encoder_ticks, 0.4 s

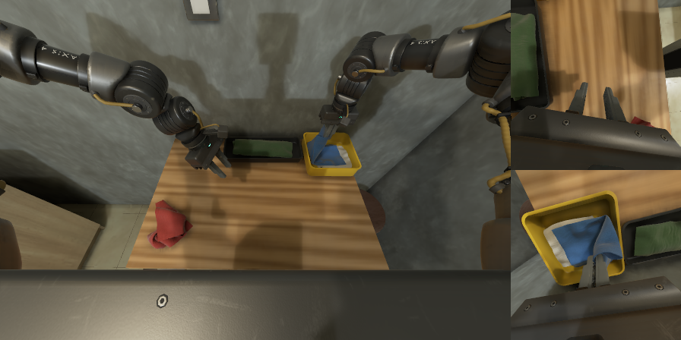R joints 108 25 -127 79 -63 23 -35, 612 -278 131, -1 3 -100, 1 100 3, 3. L joints 114 28 -125 121 -35 12 72, 437 98 155, -9 -42 -90, -94 32 -6, 30. Torso joints 718. Base. Head 0 55. Camera 122 -1 603, 57 0 -82, 0 -100 0
3275,2332,608,2943,1329,2304,1645,3,3340,2371,627,3420,1654,2184,2867,30,718,0,0,2048,2048,2674

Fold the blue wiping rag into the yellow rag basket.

3237,2434,622,2925,1407,2350,1558,0,3340,2371,626,3421,1653,2183,2867,30,718,0,0,2048,2049,2674
